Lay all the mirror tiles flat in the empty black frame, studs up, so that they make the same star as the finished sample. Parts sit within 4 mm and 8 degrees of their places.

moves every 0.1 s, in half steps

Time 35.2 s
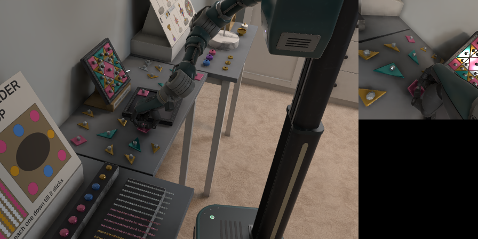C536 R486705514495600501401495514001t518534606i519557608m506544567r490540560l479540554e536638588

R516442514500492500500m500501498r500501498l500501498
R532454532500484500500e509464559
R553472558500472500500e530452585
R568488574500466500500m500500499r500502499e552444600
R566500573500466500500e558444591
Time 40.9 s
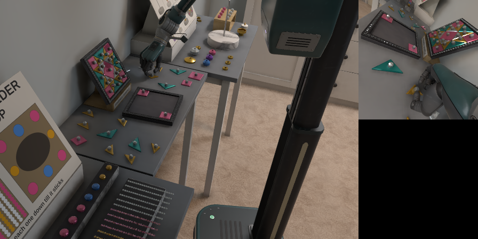C536 R487708607497600496441495420009t517529607i517564608m507544574r490540566l478539559e548594625

R503512499i501494500
R501502498500500500500i501494499
Rt500502499i501494499
Rt500502500i500494500
Rt500499499i500499499
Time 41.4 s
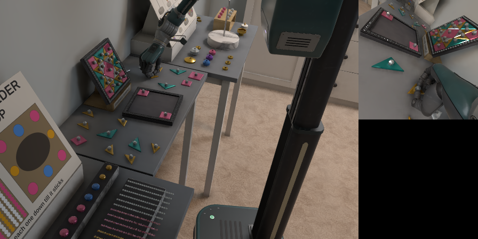C536 R487710607497600496441495420002t517533607i518557608m507544574r490540566l478539559e547596625

Rt501502499i501498498m500500499r500500498l501500499
Rt501503498i501498497m500500497r500500497l501500497
Rt501504498i501497498
Ri500496499m500500497r500500497l501500497
R503498497m500500497r500500497
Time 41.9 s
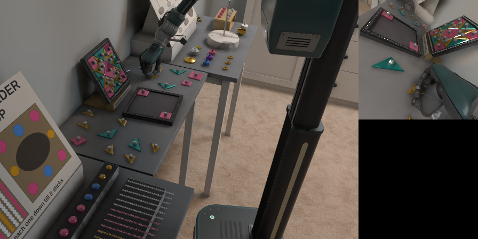C536 R487710607497600496441495420001t518534606i519557608m507544571r491540563l479539556e547596625

Rt500502499m500500497l500500498
R503494497m500500497r499500497l500500498
R502468496
R501444494500502500500i501495498m500500497r500501498l500501498
R502440475500512500500
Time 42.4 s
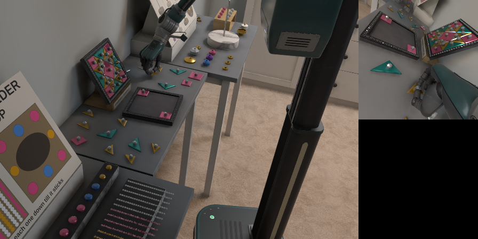C536 R487704607497600496440495420001t518534606i518557608m507544566r490540559l479539553e550591627

R504452447500526500500
R503468414500544500500m500501499r499501499l500501499
R502482387501558498500
R505494375499564497500
R506502378500564500500r500501499e493550490
